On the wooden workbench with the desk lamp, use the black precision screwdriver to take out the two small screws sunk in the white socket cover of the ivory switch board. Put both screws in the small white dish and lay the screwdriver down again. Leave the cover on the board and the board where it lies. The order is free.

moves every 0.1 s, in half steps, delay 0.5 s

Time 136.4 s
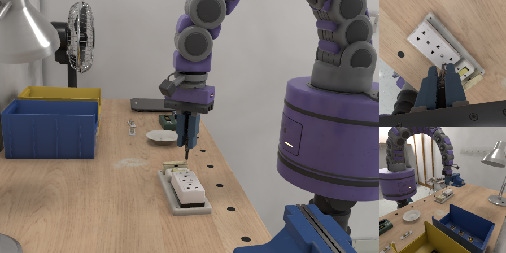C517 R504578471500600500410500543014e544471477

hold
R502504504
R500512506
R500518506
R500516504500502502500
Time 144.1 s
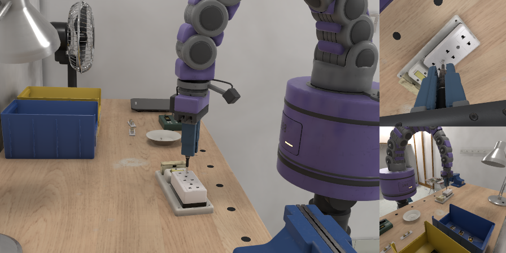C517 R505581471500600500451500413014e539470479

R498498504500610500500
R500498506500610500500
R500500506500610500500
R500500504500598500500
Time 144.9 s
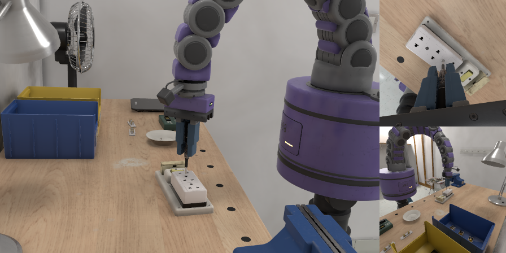C517 R504582471500600500417500556014e542474477

hold
R502500502
R502502502
R502506504
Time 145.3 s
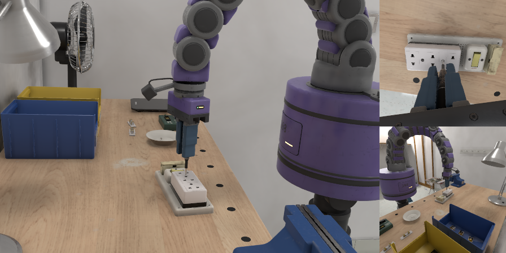C517 R503582471500600500452500588014e543475477

R502510504
hold
R502506502
hold
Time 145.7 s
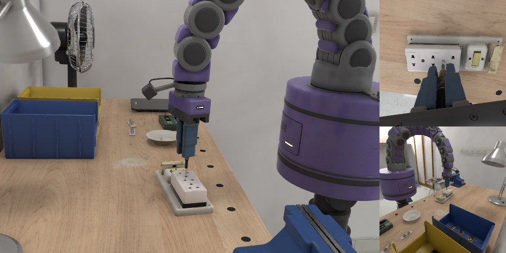C517 R503583471500600500452500588014e543475477

hold
R502506500500468500500e502510498
R504506500500432500500
R504506500500406498500
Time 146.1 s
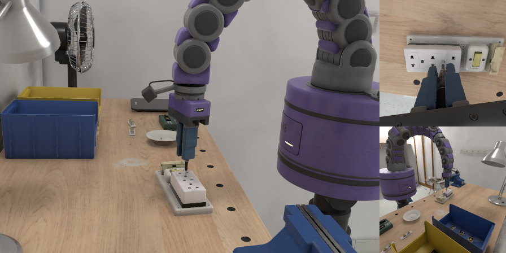C517 R503584471500600500452500588014e542476477

R504506500500390498500
R506506500500384500500
R508506500500382500500
R508506502498380498500
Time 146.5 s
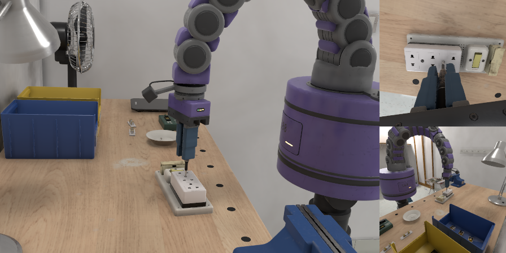C517 R504583471499600500439499579014e543476476

R508506502498382498500
R506506502500382500500
R506506504500382500500
R506504504500380498500
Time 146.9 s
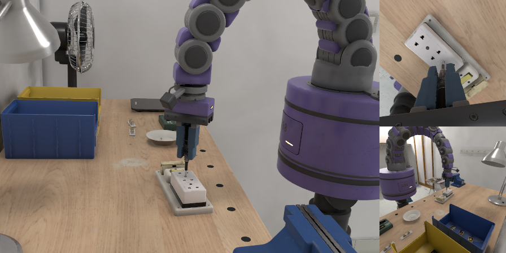C517 R504583471499600501401499511014e542475476

R504504506500380498500
R504504506500382498500
R504504506500382498500
R502504506500382500500
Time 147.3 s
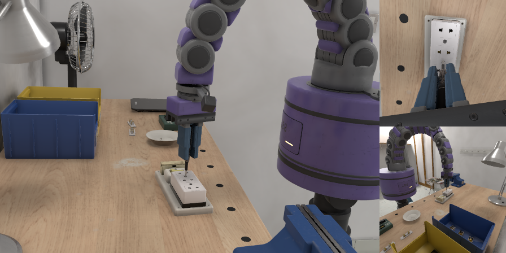C517 R505583471499600500428499431014e539472477

R502504506500382500500
R500504506500382500500e481504513
R500504504500382498500
R498504504500382500500
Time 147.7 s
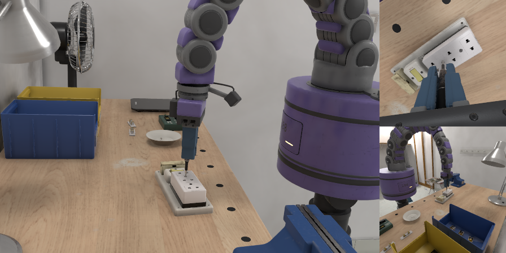C517 R505583472499600500507500400014e535470480

R498504504500380500500
R498504502500380500500
R498504502500382502500
R498504500500382502500
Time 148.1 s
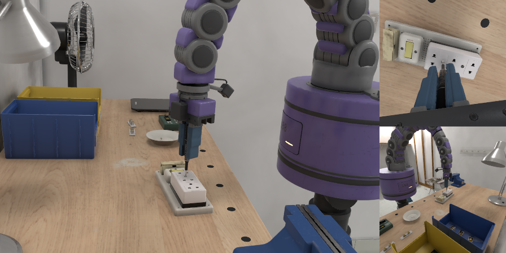C517 R505583473500600499581500441014e531468484

R498504500500384500500
R498504498500396500500
R500504500500416502500
R500496500500452502500
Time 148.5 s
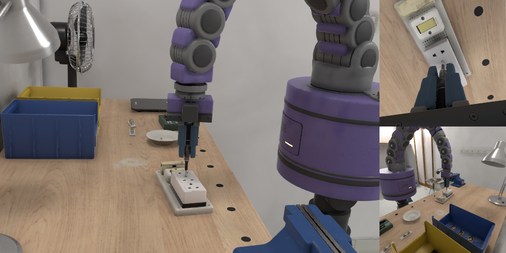C517 R504583473500600500597500525014e528468488

R500488502498488502500
R502486504500528502500
R506488504500564500500
R506492504500592500500
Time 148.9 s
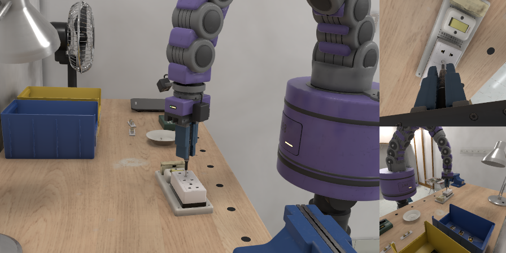C517 R504583472501600500551499586014e525469492

R504492506500608500500
R506494504500616500500
R506496502500616500500
R506498502500616500500
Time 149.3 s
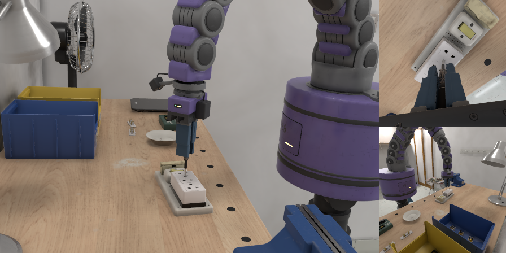C517 R504582472500600500553500585014e526467491

R506498502500616500500
R506496500500616500500e517506475
R506496500500618500500
R506498500498618500500
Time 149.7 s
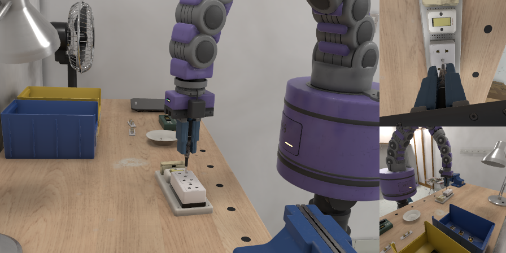C517 R504581473500600500598500520014e530466488

R504498500498616500500
R504496498500616500500
R504496498500616500500
R502498498500616500500
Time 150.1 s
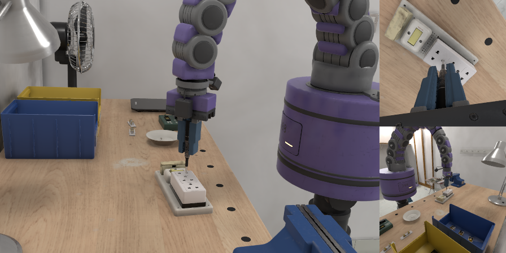C517 R505581472500600500579500438014e534467483

R498498498500618500500
R498498498500616500500
R500496498498616500500
R498496500498618500500
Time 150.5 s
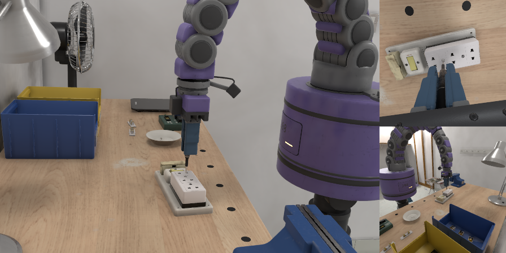C517 R506581472500600500503500400014e538468480

R496496502500618500500
R496496502500616500500
R498498504500616500500
R498498506500618500500
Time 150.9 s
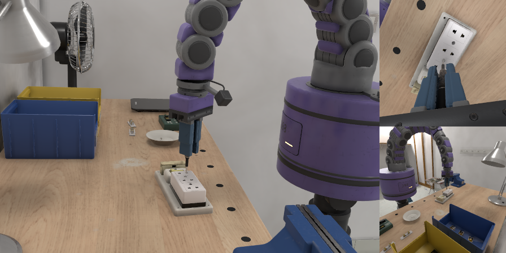C517 R505581471500600500425500434014e541471477

R498500504500616500500
R500500504500602500500
R500500504500582502500
R500498504500548502500
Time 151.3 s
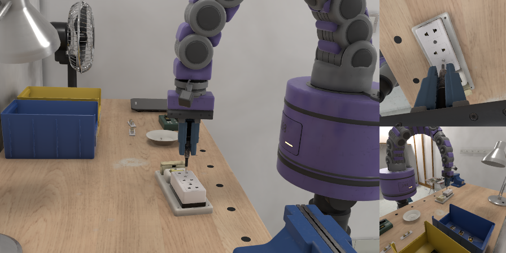C517 R504581471500600500401500515014e542473477

hold
hold
R502496502500500500500
hold
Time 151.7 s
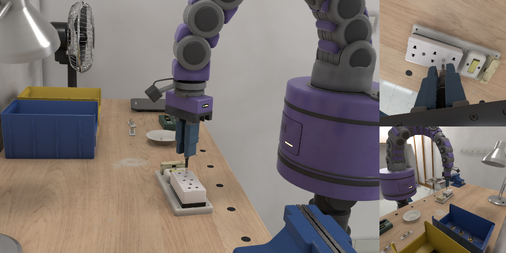C517 R504582471500600500441500581014e543475477

hold
R500498502
R500502502
R500508502
R502510502
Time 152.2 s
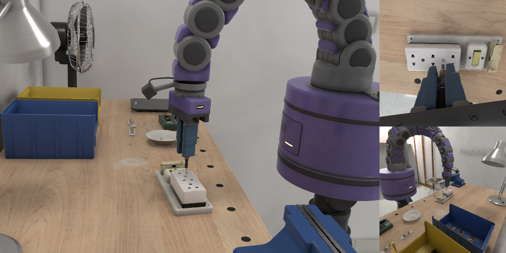C517 R503582471500600500453500588014e543475477

R502506502
hold
hold
R502506502500468500500e502508500
R504506500500432500500
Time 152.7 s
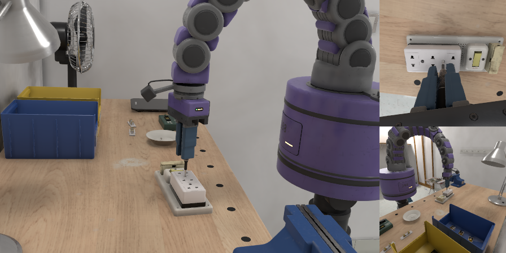C517 R503583471500600500453500588014e542476477

R504506500500406500500
R506506500500390500500e496502496
R506506500500382500500
R506506502500380500500
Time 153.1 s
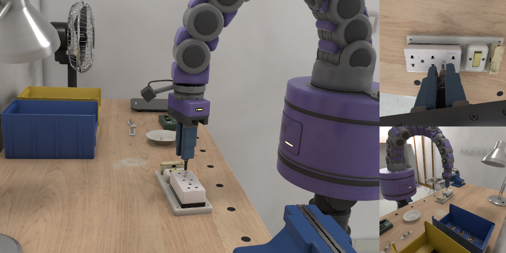C517 R503583471500600500446500584014e542476477

R508506502498382498500
R508506504498382500500e494498502
R508506504500382500500e494500498
R506506504500380500500e490498501
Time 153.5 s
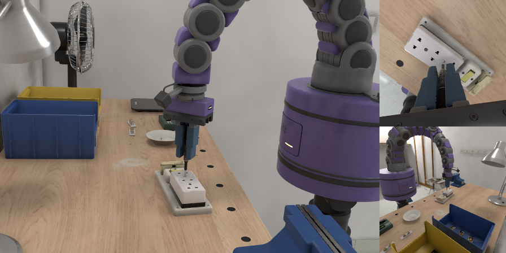C517 R504583471499600500403499523014e542475477

R506506506500380498500
R506506506500382498500
R504506506502382500500
R504506506502382500500
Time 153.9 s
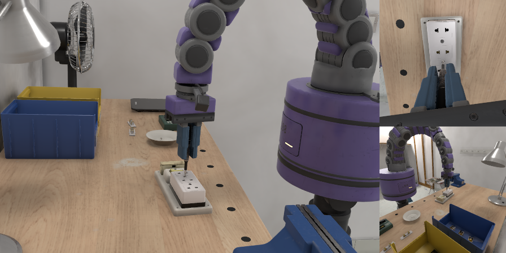C517 R505583471499600500420499440014e541473477

R502506506500380500500
R502506508500380498500
R500504506500382500500
R500504506502382500500
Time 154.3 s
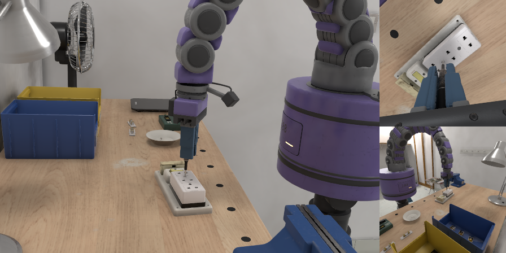C517 R505583472499600500494500400014e538471479

R500506504502380500500
R500506504500382500500
R500504504500382502500
R500504502500382502500e485506509
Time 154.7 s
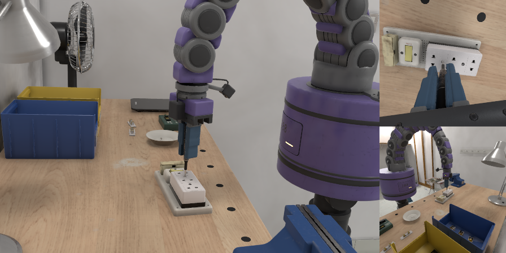C517 R505583472500600499573499432014e533469483

R498504502500380500500
R498504500500384500500
R500506500500396502500
R502504500500416502500
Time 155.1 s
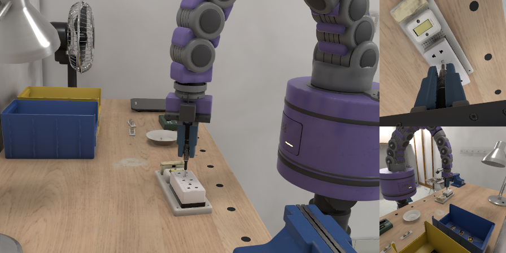C517 R504583472500600499599500512014e529468487

R502496502500450502500
R502488502500486500500
R504486504500528500500
R504488504500564500500
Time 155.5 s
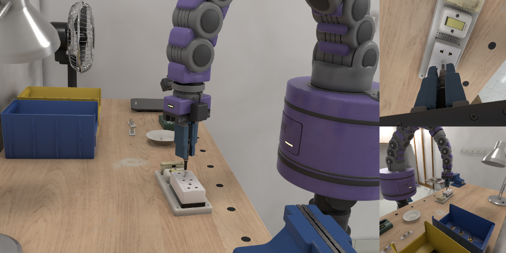C517 R503583472500600500558500581014e526468490

R504492504500592500500
R506494504500608500500
R508494504500614500500
R506496504500616500500e520502473
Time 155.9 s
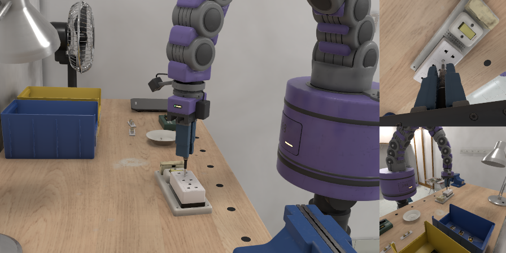C517 R503582472500600500548500588014e526467491

R504496502500616500500
R506498502500616500500
R506498500500616500500
R506498500500616498500
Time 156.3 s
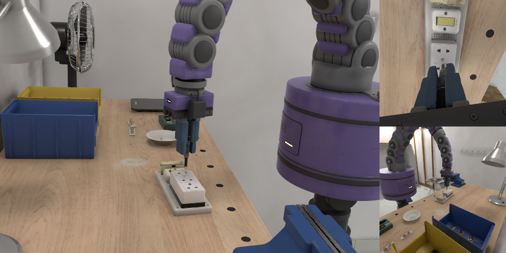C517 R504581473500600500595500530014e529466488

R506496500500616498500
R506496500500616500500
R504498498500616500500
R502498498500618500500
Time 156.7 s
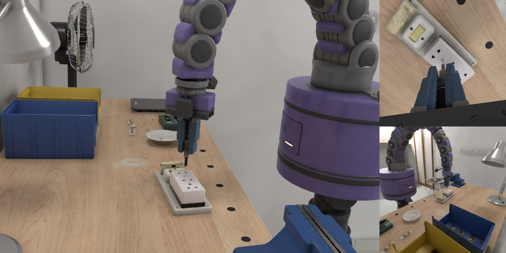C517 R505581472499600500584500447014e534467483

R500498498500616500500
R500496498500616500500
R500496498498616500500
R498496500498618502500
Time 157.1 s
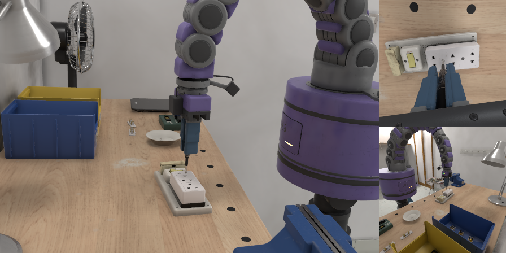C517 R505581472500600500513500401014e538469479

R498498500500616500500
R496496500500616500500
R498496502500616500500
R500498506500618500500
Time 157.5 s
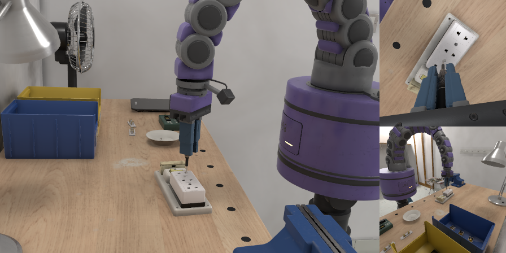C517 R505581471500600500433500426014e541471478

R498498504500618500500
R496498504500614500500
R498500504500600500500
R500500506500582500500e504512502
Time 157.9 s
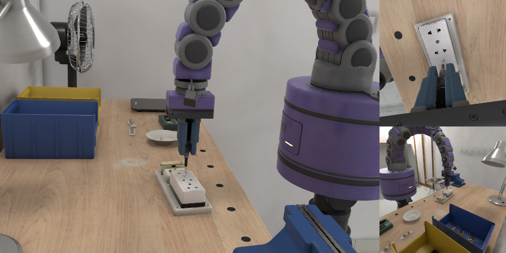C517 R504581471500600500400500504014e543473477

R500498504500548500500
R502496502500516500500
hold
hold
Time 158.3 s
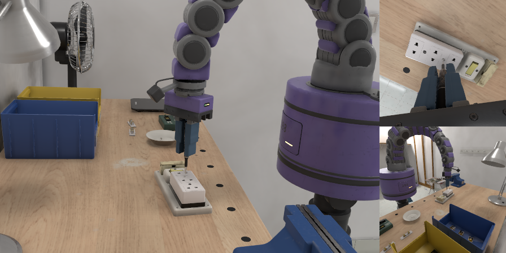C517 R503581471500600500435500576014e543475477

R502500502
R500504502
R500508502
R502510502
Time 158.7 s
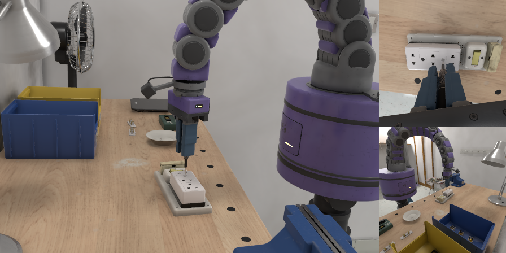C517 R503582471500600500453500588014e543476477

R502506502500502502500
hold
hold
R502506500500466500500
R504506500500432500500
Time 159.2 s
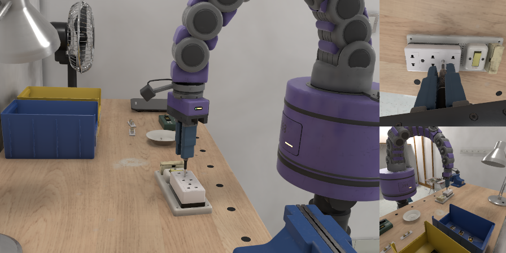C517 R503583471500600500453500588014e543477477

R504506500500406500500
R506506500498390500500
R506506500500382500500
R506506500500382500500
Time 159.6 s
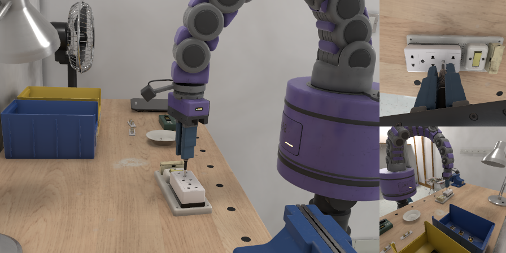C517 R503583471500600500451500587014e543477477

R506506502500382498500
R506506504498382498500
R506506504498380500500
R506506504498380500500
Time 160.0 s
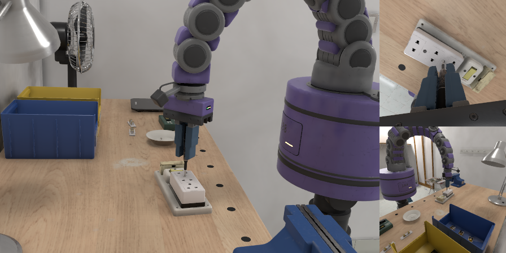C517 R504583471499600500406499533014e542475477

R506506504500382500500
R504506506500382500500
R504506506500382500500
R502506506500382500500
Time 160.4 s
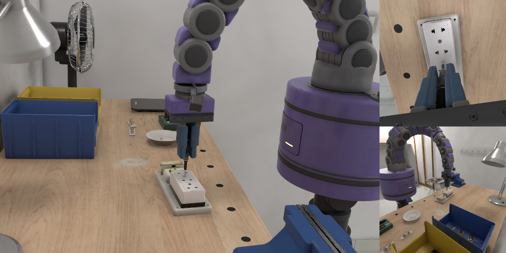C517 R504583471500600500414500449014e540473477

R502506506500380500500
R502506506500380500500
R500506506500382500500
R500506504500382500500
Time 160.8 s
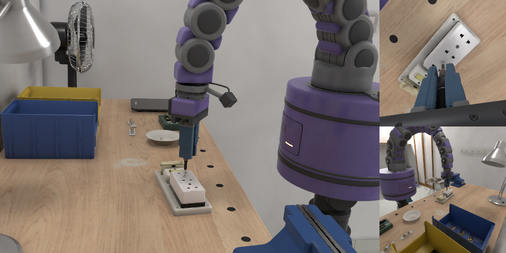C517 R505583471500600499484499401014e537471479

R500506504500382502500
R500506504500382502500
R498506502500380500500
R498506502500380500500
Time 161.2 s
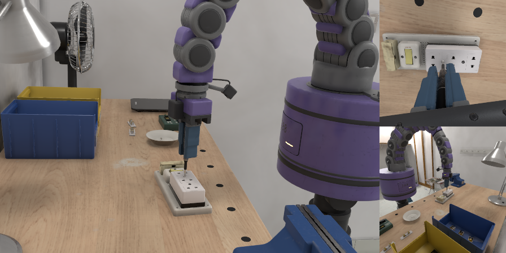C517 R505583472500600499565500424014e532469483

R500506500500382502500
R500506500500384502500
R500506500500396502500
R502504500498416502500
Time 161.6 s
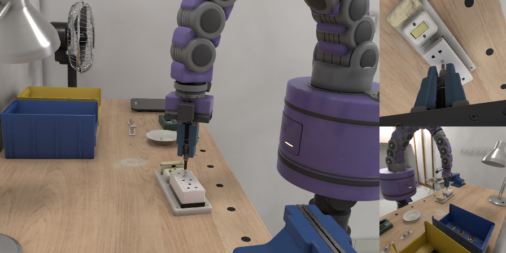C517 R504583472500600500600500501014e528468487

R502498500500450502500
R502490502500486500500
R504486502500528500500
R506488504500564500500
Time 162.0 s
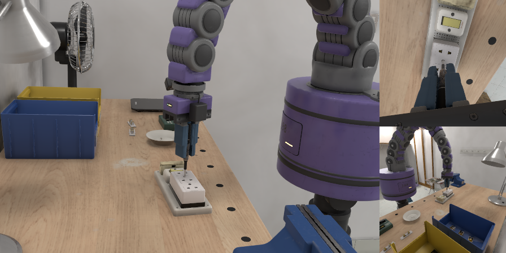C517 R503583472501600500565499576014e525468491

R506492506500592500500
R504494506500608500500
R504494504500614500500
R506496502500616500500
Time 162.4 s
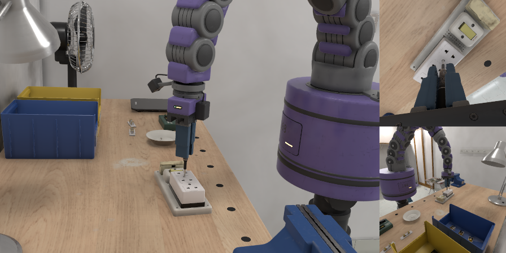C517 R503582472500600500543500590014e526467492

R506498502500618500500
R506498502500616500500
R506496500500616500500
R504496500500616500500
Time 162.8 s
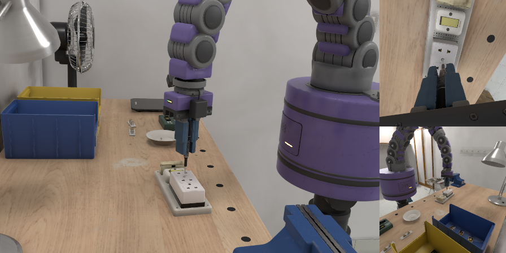C517 R504581472500600500591500541014e528466489

R504498500500616500500
R504498500500616500500
R504498500498616500500
R504496498498616500500
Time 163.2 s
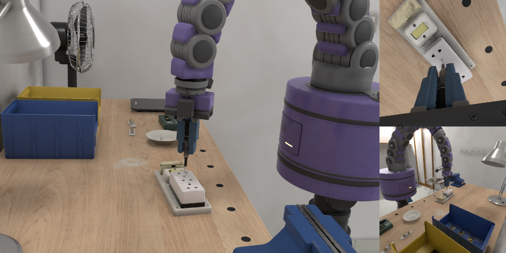C517 R504581472500600500590500456014e532466485

R502496498500616500500
R500498498500616500500
R500498500500618500500
R500498500500616500500
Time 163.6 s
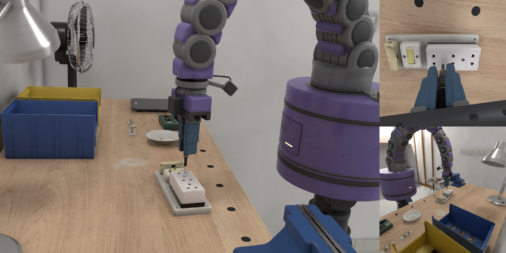C517 R505581472500600500524500403014e536468481

R498496498498616500500
R496496500498618500500
R496496502500618500500
R498498504500616500500
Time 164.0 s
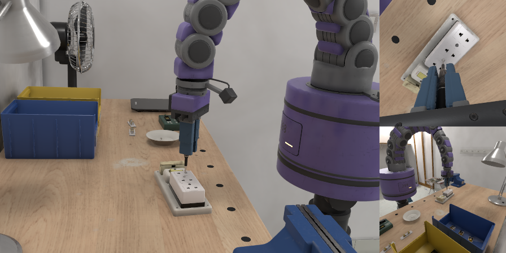C517 R505581471500600500441500419014e540470478

R500498504500616500500
R500498506500614500500
R498500504500602500500
R498500504500582500500
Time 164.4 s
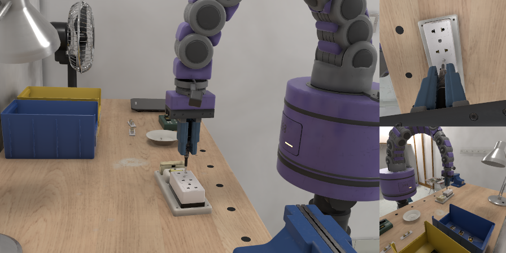C517 R504581471500600500400500494014e542472477

R500498504500548500500
hold
R502496502
hold
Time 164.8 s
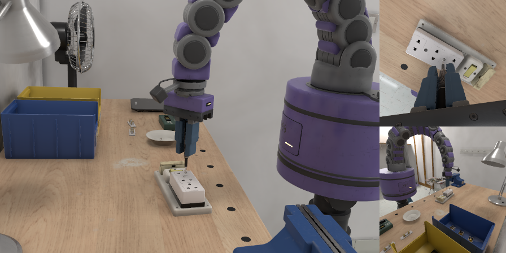C517 R503581471500600500429500571014e542474477

hold
R500498502
R500502502
R500508502
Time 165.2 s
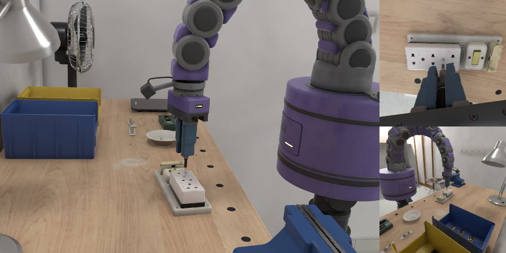C517 R503582471500600500453500588014e542475477

R502510502
R502506502
hold
R502506502500502500500
hold
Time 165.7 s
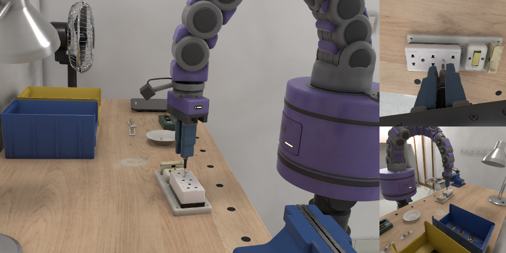C517 R503583471500600500453500588014e542475477

hold
R502506500500466500500
R504506500500430500500e502510496
R504506500500406502500
